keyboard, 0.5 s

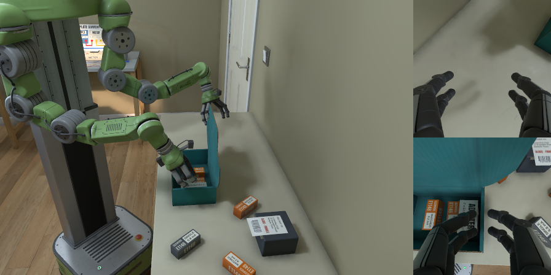R -49 677 865, 50 86 8, 15 0 -99, 19, tips 18 -17 146, 18 18 146, -18 18 146, -18 -17 144. L 67 699 1388, 33 86 -38, -76 -1 -66, 104, tips 18 61 147, 18 -60 147, -18 -60 146, -18 60 147. Base. Camera 1604, 1 50 86, 100 -2 0

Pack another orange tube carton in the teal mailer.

R> a57 r79 s50 i1 q34 j1 z7 middle 0 -2 0
